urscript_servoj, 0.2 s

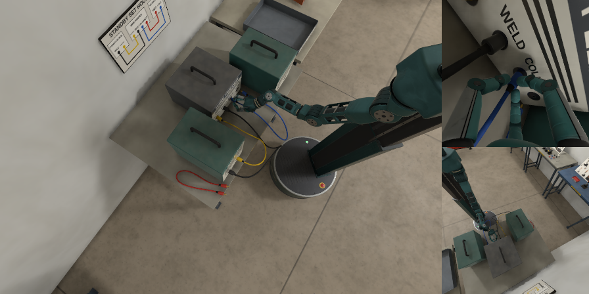R joints 49 23 62 44 -58 23, 531 -407 869, 61 -62 -50, -45 -78 43, 18, tips 0 -19 153, 10 6 150, -19 11 152. Torso joints 739. Base. Camera 735 235 2102, -4 -29 -96, -98 22 -3
servoj([0.8497, 0.4022, 1.0770, 0.7599, -1.0065, 0.4036])
rq_move(223)
set_thumb([0.000, -0.019, 0.153])
set_index([0.010, 0.006, 0.150])
set_middle([-0.019, 0.011, 0.152])
set_torso([0.739])
set_base([0.000, 0.000, 0.0000])

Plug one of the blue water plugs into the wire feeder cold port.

servoj([0.8485, 0.3788, 1.0996, 0.7586, -1.0046, 0.4147])
rq_move(201)
set_thumb([0.000, -0.025, 0.153])
set_index([0.019, 0.011, 0.152])
set_middle([-0.023, 0.013, 0.152])
set_base([0.000, 0.000, 0.0002])
